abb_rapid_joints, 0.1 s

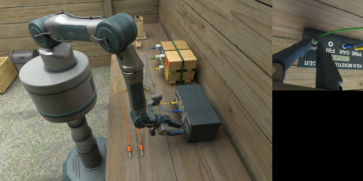R joints 51 74 99 -51 -52 15, 543 -388 77, 83 -5 -56, 15 98 13, 21. Torso joints 410. Camera 192 -873 810, 20 74 -65, 95 -30 -4
MoveAbsJ [50.8,74.5,99.3,-50.8,-52.0,14.8], vmax, fine, tool0;
g_MoveTo 21.1;
Set_torso [409.7];

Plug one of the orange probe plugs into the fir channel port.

MoveAbsJ [50.0,72.1,106.5,-39.9,-54.2,10.3], vmax, fine, tool0;
